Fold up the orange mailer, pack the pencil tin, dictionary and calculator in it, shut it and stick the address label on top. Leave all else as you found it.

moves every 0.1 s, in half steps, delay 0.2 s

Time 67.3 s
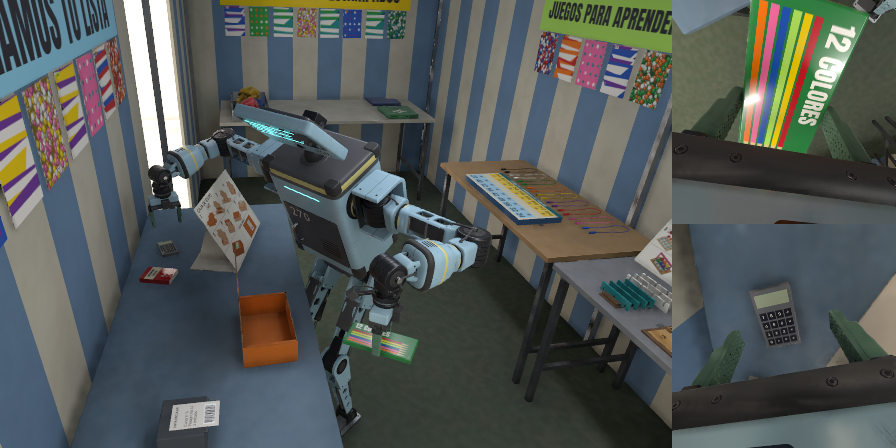C527 R337737684500600500587500550094e395661733 L540710485501600500541500591085e604662528

L418524560502528501500
L420524561501528503500
L420522561499528502500e449518464
L418524560500526500500
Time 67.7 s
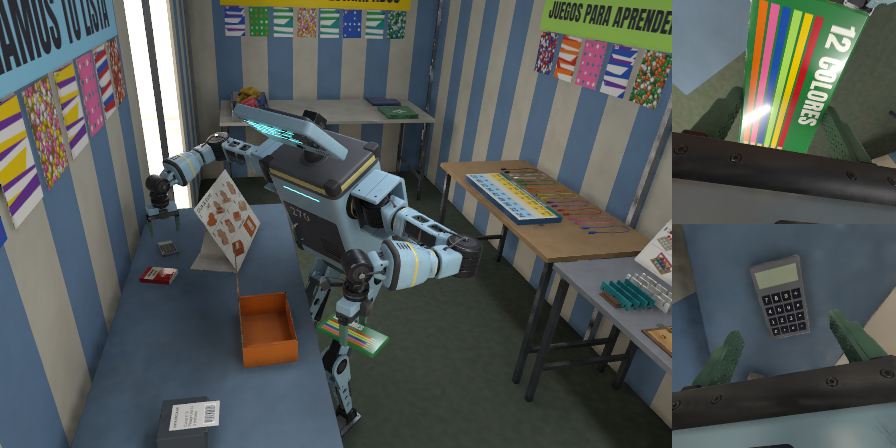C527 R338742676500600500587500550094e390663728 L520716500500600500561500579085e594667520

L416522559500528500500
L420524561502528501500
L420524561502528501500
L420524561500528500500
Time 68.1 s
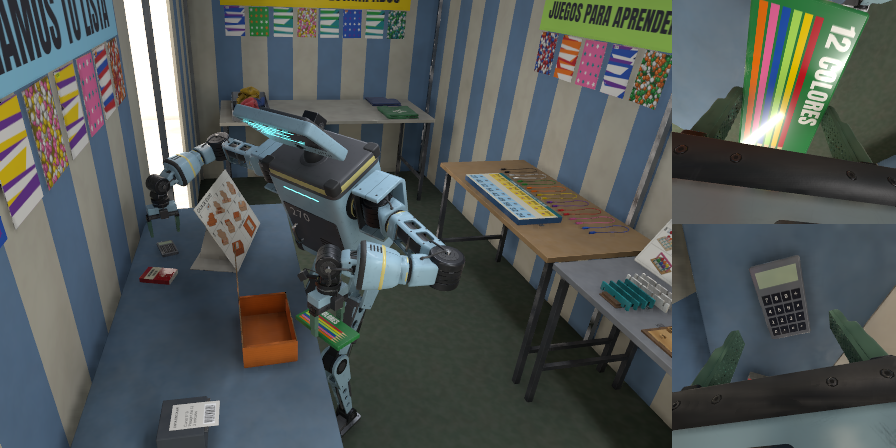C527 R338742676500600500586500550094e390664728 L502721513500600500576500565085e579672512

L418524560500528500500
L419524559500528500500
L419524559500528500500e402524488
L418522560501528503500e403520495
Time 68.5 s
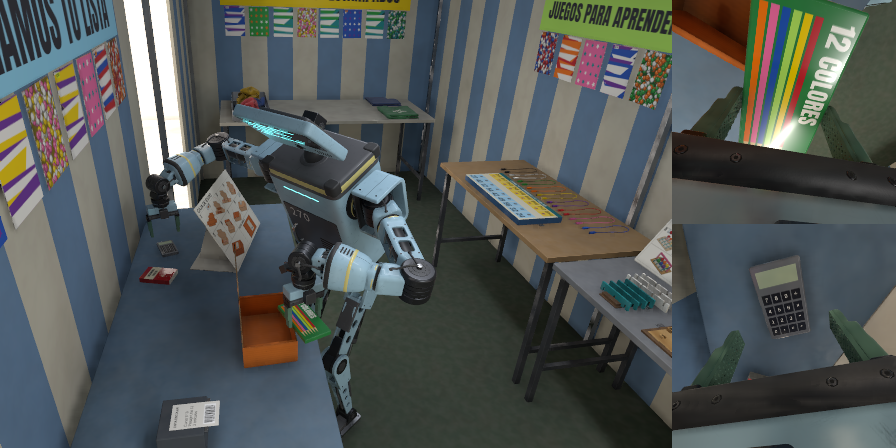C527 R338742676500600500586500550094e390664728 L487726524501600500587500550085e564678507

L418522560501526503500e402522502
L420524561500526500500e400524510
L425522555500526500500e407520514
L453512536500518500500
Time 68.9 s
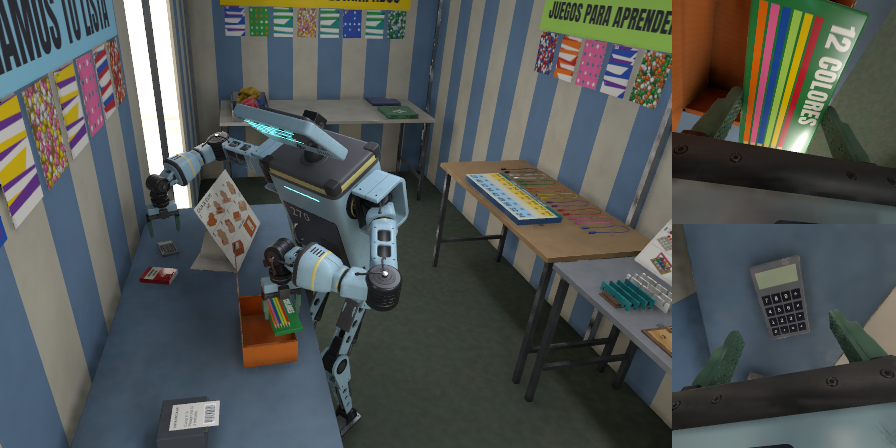C527 R338742676500600500586500550094e390663728 L467732539500600500596500529085e537684507

hold
L500498500
hold
hold
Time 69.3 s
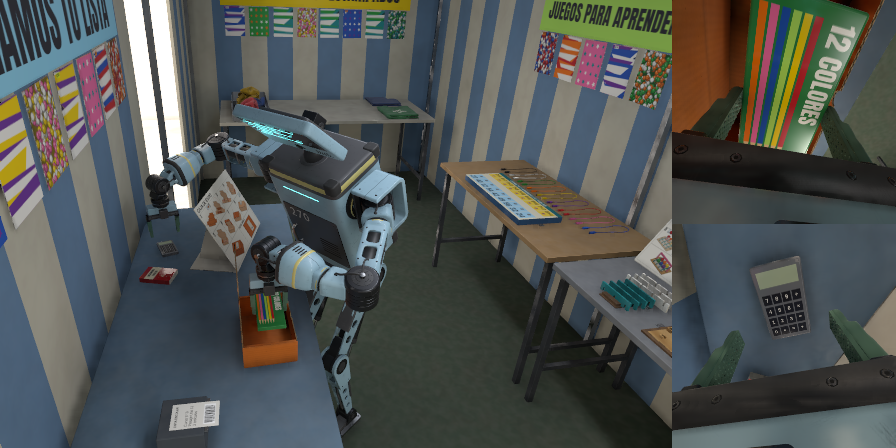C527 R338742676500600500586500550094e390663728 L461734544500600500598500521085e529686509

hold
R499500502
R499500502
hold
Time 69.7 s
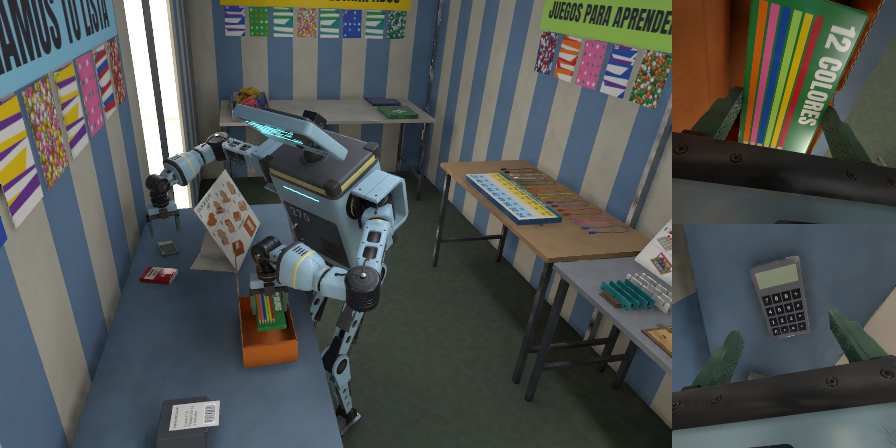C527 R338742676500600500586500550094e390663728 L461734544500600500598500521085e529686509

hold
R499536502 L492544498
R500568504 L486588497
R500574504 L489606499
R498556504 L496596500
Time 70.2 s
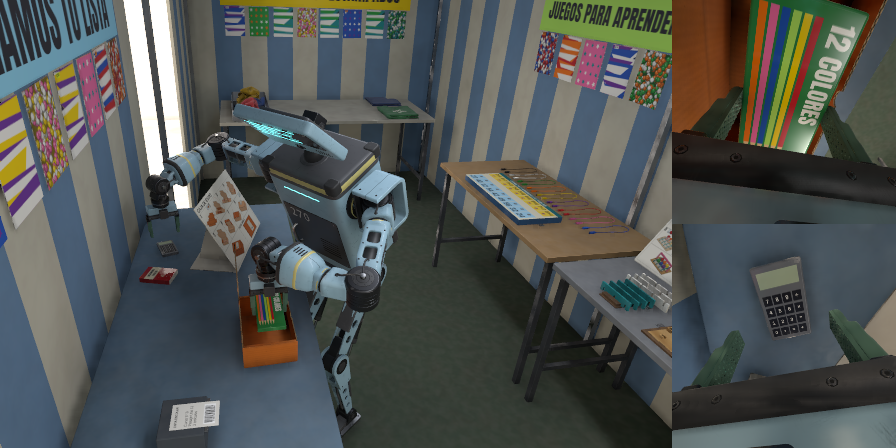C527 R338747677500600500586500550094e389665727 L460740544501600500598499521085e529690510

R501546503 L502572501
R502538501 L500544500
R500522500 L500518500
hold
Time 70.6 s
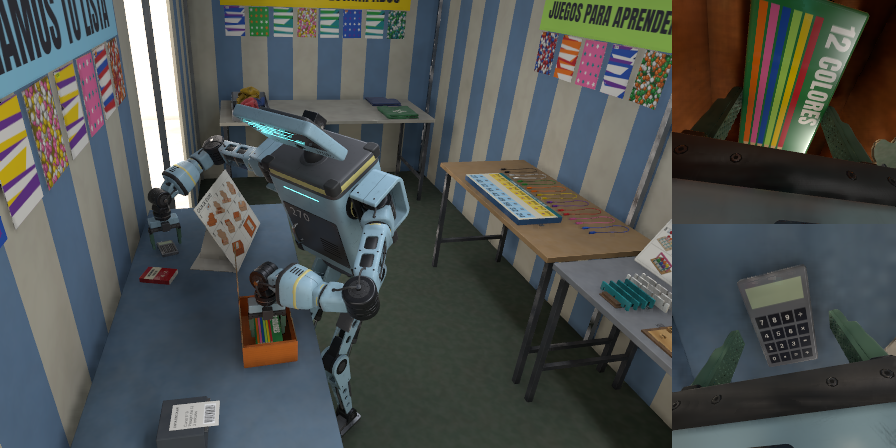C527 R337758677500600500586500550094e387667725 L460757543501600500598499521085e529697513

L502502501
L500502500500500500500
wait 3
R500498500
hold
hold
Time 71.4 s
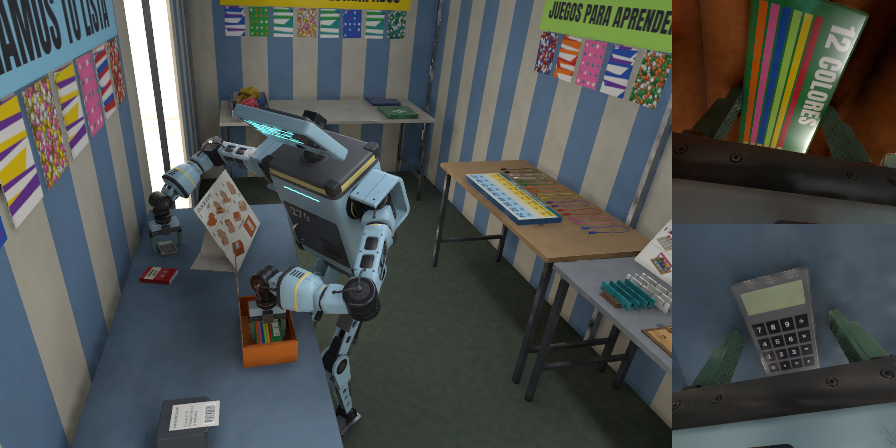C527 R338761677500600500586500550094e386668724 L459759543500600500598500521085e530698513

hold
L500500500
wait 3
R500500500500502500465 L500500500500500500514
hold
hold
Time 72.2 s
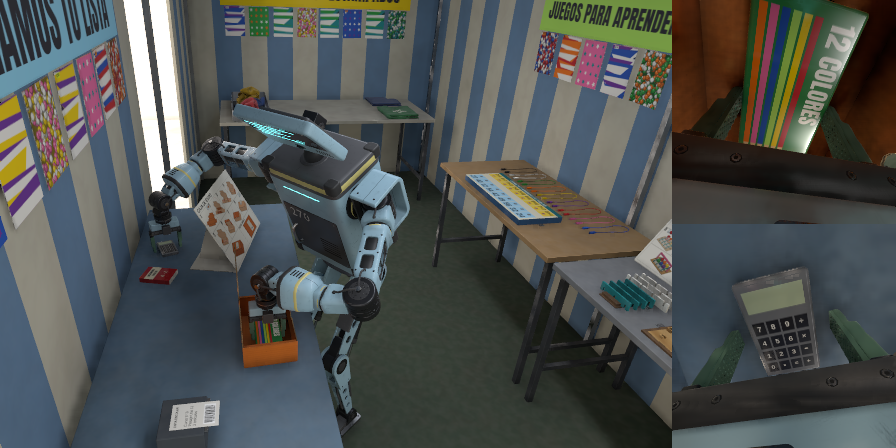C527 R338760677500600500586500550094e386668724 L459759543500600500598500521086e530698513

hold
hold
hold
R500484500500500500491 L500484500
R500444500 L500442500
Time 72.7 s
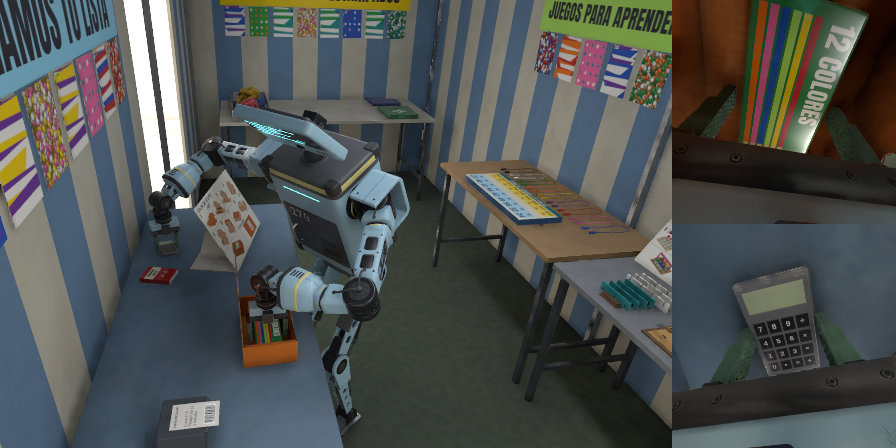C527 R338760677500600500587500549065e386668724 L459759543500600500598500521099e530698513

R499408497500498500500 L502406501
R504394493500496500500 L506392501
R510404478500488500500 L511396497502496501500
R518424449500472500500 L515402485503484504500
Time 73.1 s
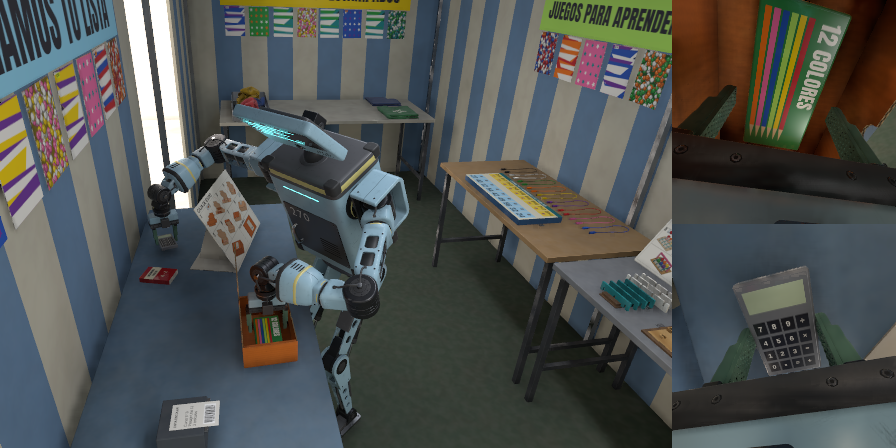C527 R337750677500600500587500550065e389665727 L459748544500600500598500521099e529693511

R525444423501458498500 L518412471502468508500
R528458409501450498500 L510426456502456513500
R530466405500446500500 L504436446502448513500e541466488
R533468404500446500500 L499440443502446513500
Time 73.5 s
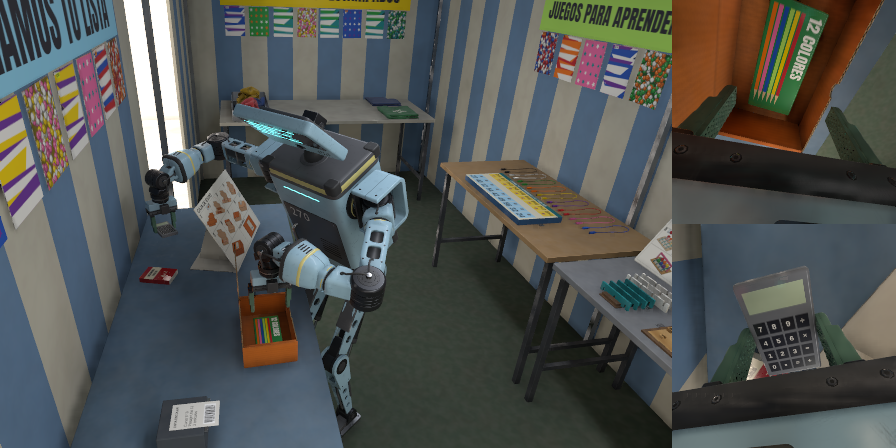C527 R342731665500600500573500569065e387664725 L463725539495600501593505537099e536683507

R533468404500446500500 L499440443501446514500
R533470404500446500500 L499440443503444515500
R531468403500448500500e464508431 L500440441503444515500
R533468404500448500500 L500440441500446516500
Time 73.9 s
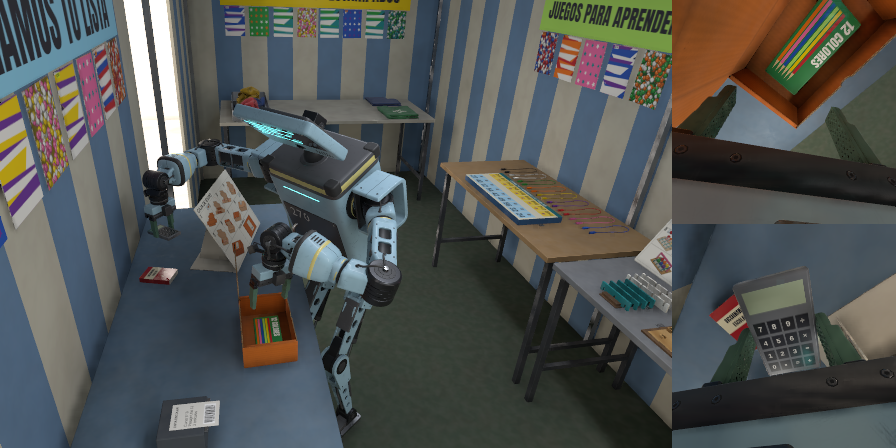C527 R349724644500600500539500592065e379668713 L463712527484599498570512571099e543677505

R532468406498446499500 L501438439500446516500
R532468406499446497500 L501438439503446515500
R526472418500456500500 L501440439503446515500
R515486456500476500500 L501440439501446514500e510472498
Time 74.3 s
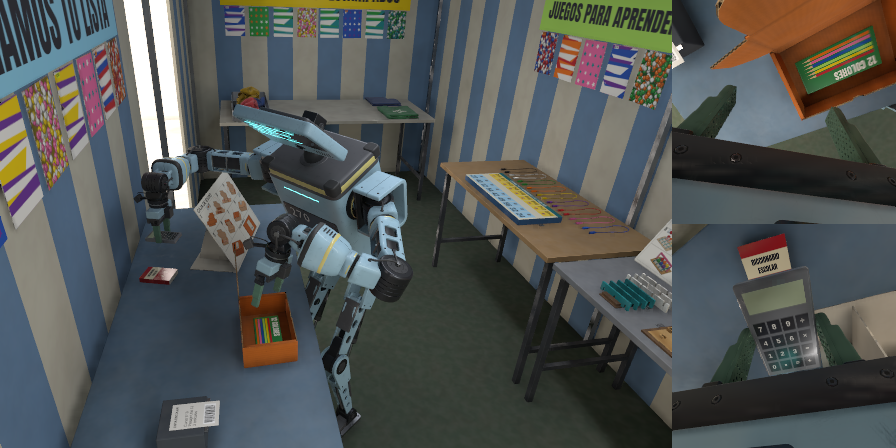C527 R355717623500600500500500600065e372669696 L463698514475596492534517593099e548672504

L502438442501446514500
R499500502 L503438443501446514500
L503440440501446514500
L502438437501446514500
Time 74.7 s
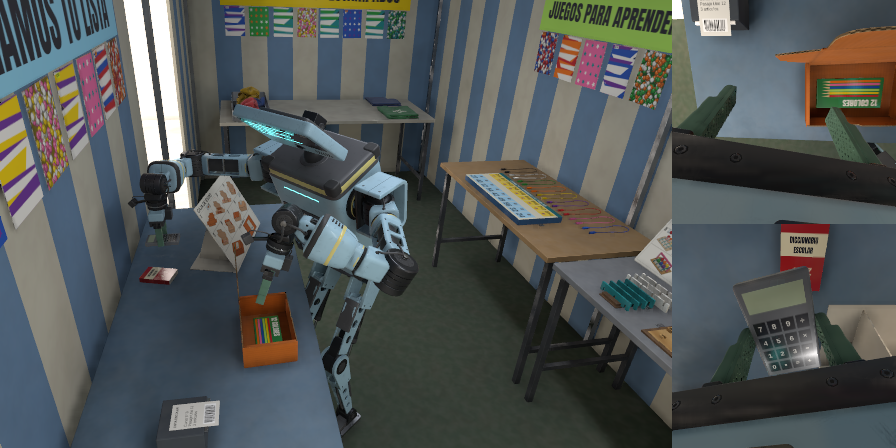C527 R358715615500600500485500599065e371669691 L463685502469594483492516598099e549667504

L504438438500446516500
L504438441500444516500
L503448452502454513500
L501472473501476507500
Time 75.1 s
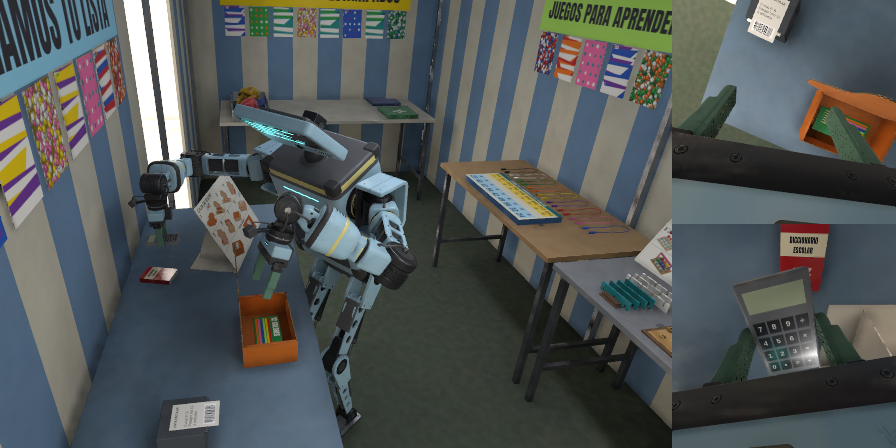C527 R358715615500600500485500599065e371669691 L464672488468590471452511587099e547662504

hold
hold
hold
L500500500500500500500
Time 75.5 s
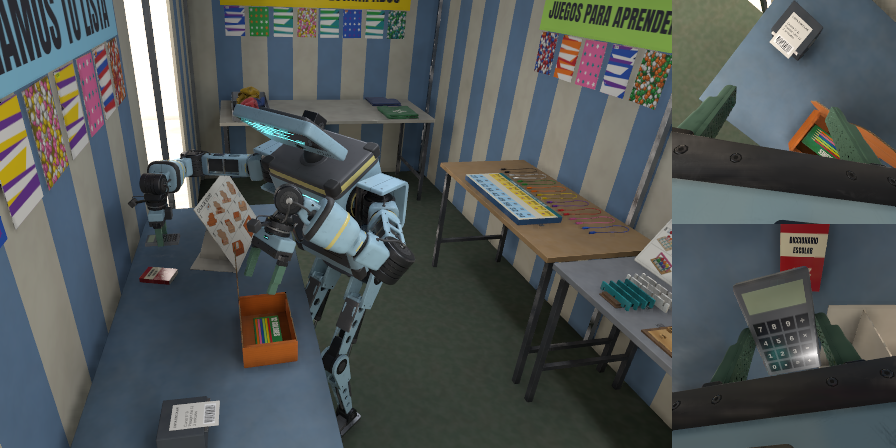C527 R358715615500600500485500599065e371669691 L464666483469589467438508578099e545660504

B500500499
B500498493
B500496484
B499494474
B499491465
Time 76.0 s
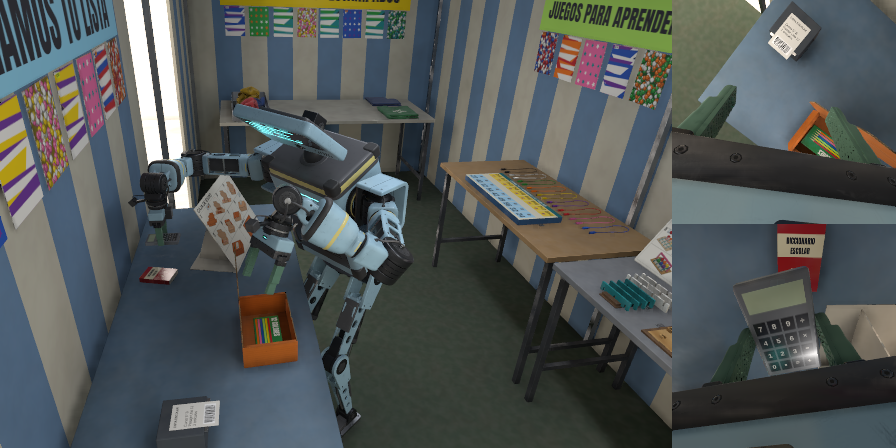C527 R357715619500600500487500599065e372669694 L460667484468589468440507580099e542660504

B499489456
B499487448
B498485441
B498484434
